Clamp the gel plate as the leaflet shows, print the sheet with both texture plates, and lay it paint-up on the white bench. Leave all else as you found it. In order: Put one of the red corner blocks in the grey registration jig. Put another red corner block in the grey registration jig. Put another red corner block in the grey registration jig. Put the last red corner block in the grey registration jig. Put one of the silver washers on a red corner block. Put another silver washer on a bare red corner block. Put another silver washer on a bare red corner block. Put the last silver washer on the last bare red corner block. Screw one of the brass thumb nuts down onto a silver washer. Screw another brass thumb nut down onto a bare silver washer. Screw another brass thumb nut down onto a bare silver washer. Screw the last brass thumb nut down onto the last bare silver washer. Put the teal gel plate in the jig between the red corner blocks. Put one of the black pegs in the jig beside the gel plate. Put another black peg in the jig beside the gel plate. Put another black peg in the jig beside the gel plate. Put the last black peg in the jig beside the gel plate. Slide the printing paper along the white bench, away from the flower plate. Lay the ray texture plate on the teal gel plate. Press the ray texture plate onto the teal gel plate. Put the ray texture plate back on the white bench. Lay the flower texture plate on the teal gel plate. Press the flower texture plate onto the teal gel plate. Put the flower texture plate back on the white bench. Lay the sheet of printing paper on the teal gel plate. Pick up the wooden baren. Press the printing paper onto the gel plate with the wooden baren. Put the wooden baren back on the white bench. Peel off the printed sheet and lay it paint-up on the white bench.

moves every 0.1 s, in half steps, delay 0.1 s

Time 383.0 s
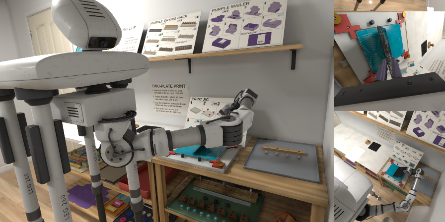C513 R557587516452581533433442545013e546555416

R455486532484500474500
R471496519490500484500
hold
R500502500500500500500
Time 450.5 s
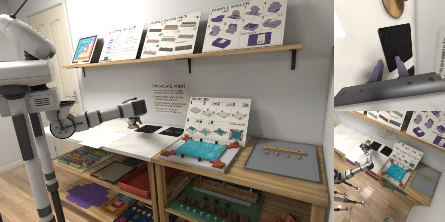C513 R440610633531579553540438568034e457553519

R497486497
hold
R501500501
hold
R500500500
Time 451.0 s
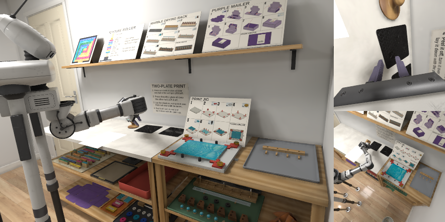C513 R440609633531579553540439568034e457552519

B499501499
B494503494
B487507487
B479512480
B473516474
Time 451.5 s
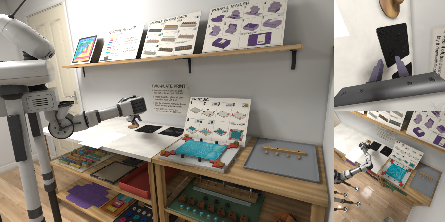C513 R440609629532579552542439567034e454552515

B467520468
B462523462
B456527456
B452530451
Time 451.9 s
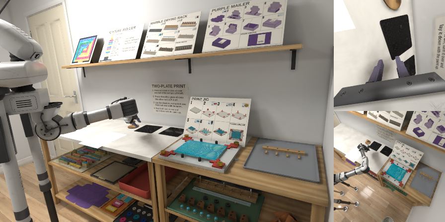C513 R440609619537579549548439563034e440552502

B448533448
B445534445
B442536442
B440538440
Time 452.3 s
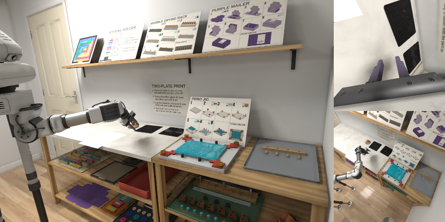C513 R436609600545579542559439553034e419552486

B439539439
B439539438
B440538439
B441537440
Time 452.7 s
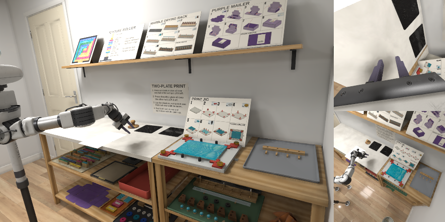C513 R430609584551579534566439543034e391552473

B443536442
B445535445
B448532449
B453529453
